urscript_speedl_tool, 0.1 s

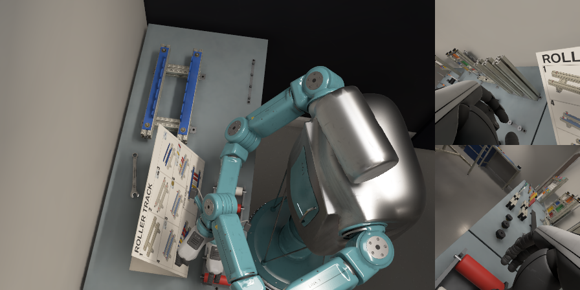R 58 1502 257, -2 99 -12, -19 -12 -97, 39, tips 15 20 124, 21 74 125, 4 74 125. L -21 1316 273, 0 100 0, 60 0 80, 9, tips 18 -30 106, 18 -64 108, 6 -44 74. Base. Camera 2365, 4 91 42, 100 -4 0

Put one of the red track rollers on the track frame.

speedl(in_tool([0.008, 0.026, 0.010, -0.06, 0.02, -0.09]), a=5) # right
rq_move(152) # right
set_thumb([0.000, 0.000, 0.000]) # right
set_index([0.000, 0.000, 0.000]) # right
set_middle([0.000, 0.000, 0.000]) # right
speedl(in_tool([0.000, 0.000, 0.000, 0.00, 0.00, 0.00]), a=5) # left
rq_move(231) # left
set_thumb([0.000, 0.000, 0.000]) # left
set_index([0.000, 0.000, 0.000]) # left
set_middle([0.000, 0.000, 0.000]) # left
set_base([0.000, 0.000, 0.00])
